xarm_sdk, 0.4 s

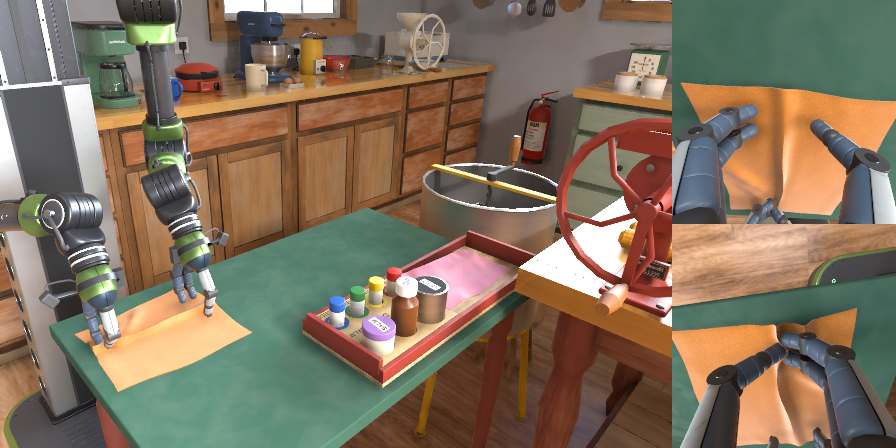R 408 -83 14, 0 0 -100, -100 4 0, 0, tips 0 -6 141, 12 5 144, -12 5 143. L 411 94 22, 0 0 -100, 100 2 0, 58, tips 0 38 145, 12 -37 147, -12 -37 147. Base. Camera 1212 -308 582, -65 64 -41, 70 72 2
right.set_servo_cartesian([407.5, -83.5, 14.4, 179.9, -0.2, -92.4])
right.set_gripper_position(0)
right.move_thumb(0.0, -6.1, 140.8)
right.move_index(11.5, 5.0, 143.8)
right.move_middle(-11.5, 4.7, 143.2)
left.set_servo_cartesian([410.9, 94.4, 21.6, 179.8, 0.1, 90.9])
left.set_gripper_position(390)
left.move_thumb(0.0, 38.2, 145.2)
left.move_index(11.5, -36.8, 146.7)
left.move_middle(-11.5, -36.7, 146.9)
base.move(0.0, 0.0, 0.0)

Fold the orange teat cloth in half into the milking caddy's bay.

right.set_servo_cartesian([408.0, -83.6, 13.0, 179.9, -0.1, -92.3])
right.move_thumb(0.0, 8.8, 132.8)
right.move_index(11.5, -7.9, 136.8)
right.move_middle(-11.5, -6.7, 137.6)
left.set_servo_cartesian([411.1, 94.8, 14.2, 179.8, 0.1, 90.9])
left.move_thumb(0.0, 38.3, 145.2)
left.move_index(11.5, -37.3, 146.6)
left.move_middle(-11.5, -37.4, 146.7)
base.move(0.0, 0.1, 0.0)
